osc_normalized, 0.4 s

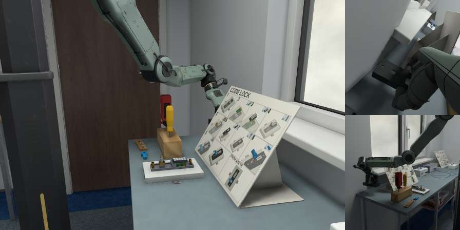R 654 82 78, 12 -6 -99, -21 -98 3, 27, tips 22 25 129, 22 87 130, 8 54 76, -13 51 67. Base. Camera -116 -800 398, 47 85 -24, 87 -49 -1

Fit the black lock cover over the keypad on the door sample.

[-0.008, -0.010, 0.433, 0.016, 0.049, 0.452, 0.80, 0.000, 0.000, 0.000, 0.000, 0.000, 0.000, 0.000, 0.000, 0.000, 0.000, 0.000, 0.000, 0.000, 0.000, 0.000]
